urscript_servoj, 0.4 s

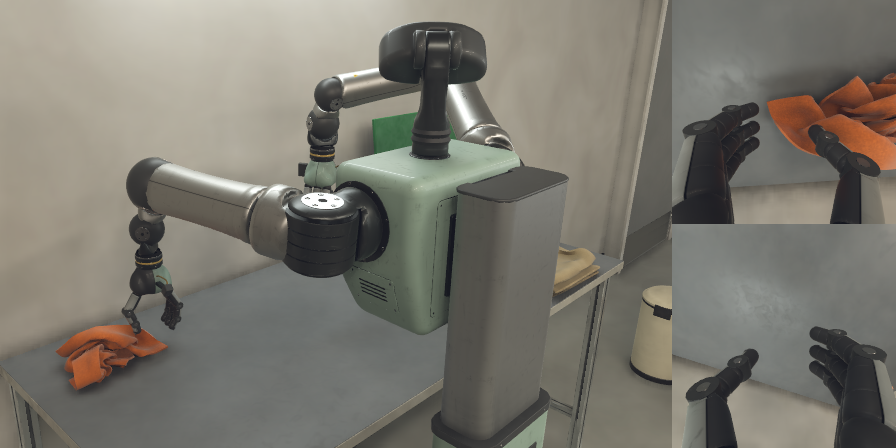R joints 129 34 -119 110 -73 27 43, 504 -178 281, 1 1 -100, -49 87 0, 59, tips 0 -39 145, 23 37 146, 0 37 147, -23 37 147. L joints 96 17 -124 59 -65 20 37, 665 205 69, 1 2 -100, 14 99 2, 56, tips 0 38 145, 23 -37 147, 0 -36 147, -23 -37 147. Torso joints 746. Base. Camera -601 885 814, 66 -67 -34, -71 -71 2
servoj([2.2463, 0.5907, -2.0740, 1.9168, -1.2772, 0.4733, 0.7501]) # right
rq_move(135) # right
set_thumb([0.000, -0.039, 0.145]) # right
set_index([0.023, 0.037, 0.146]) # right
set_middle([0.000, 0.037, 0.147]) # right
set_ring([-0.023, 0.037, 0.147]) # right
servoj([1.6749, 0.2953, -2.1572, 1.0359, -1.1328, 0.3405, 0.6461]) # left
rq_move(141) # left
set_thumb([0.000, 0.038, 0.145]) # left
set_index([0.023, -0.037, 0.147]) # left
set_middle([0.000, -0.036, 0.147]) # left
set_ring([-0.023, -0.037, 0.147]) # left
set_torso([0.746])
set_base([0.000, 0.000, 0.0000])

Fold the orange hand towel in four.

rq_move(134) # right
set_thumb([0.000, -0.040, 0.145]) # right
servoj([1.6216, 0.2583, -2.1642, 0.9495, -1.1109, 0.3443, 0.6519]) # left
rq_move(143) # left
set_thumb([0.000, 0.037, 0.145]) # left
set_ring([-0.023, -0.036, 0.147]) # left
set_base([0.000, 0.000, -0.0002])
